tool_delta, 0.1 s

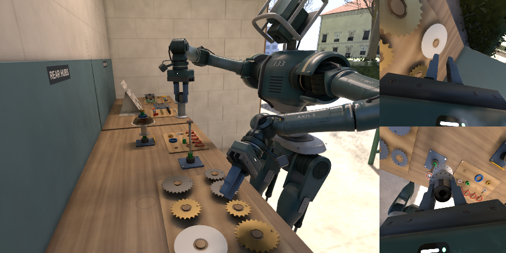R -39 169 938, 1 100 0, -79 1 61, 34. L 87 324 479, -55 64 -53, -47 -77 -44, 18. Base. Camera 453, -1 30 95, 100 2 0

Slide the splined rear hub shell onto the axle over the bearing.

R501499498500500500466 L500500500
